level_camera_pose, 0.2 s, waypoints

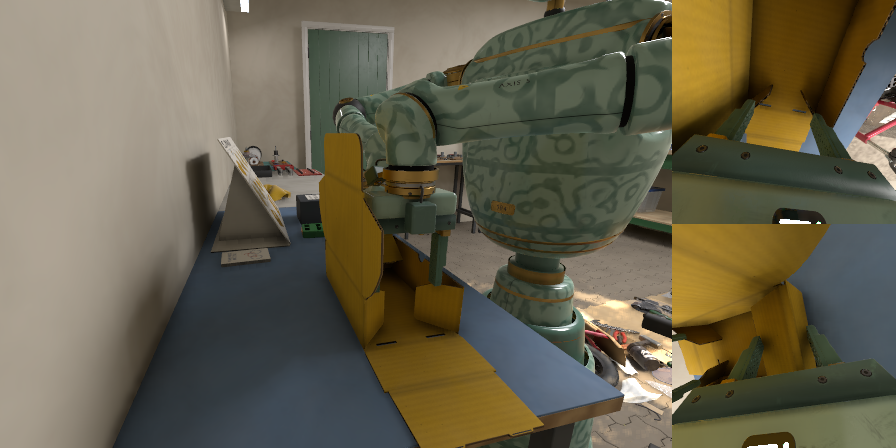R 44 221 605, -29 88 -37, -21 32 92, 61. L 94 196 420, 0 100 0, 98 0 20, 79. Base. Camera 278, 0 27 96, 100 1 0
R511555401471588463479532592061 L524549355500600500598500520079 B500500500

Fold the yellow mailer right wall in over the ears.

R510559401462588473479520596055 L524551355502600500598498521079
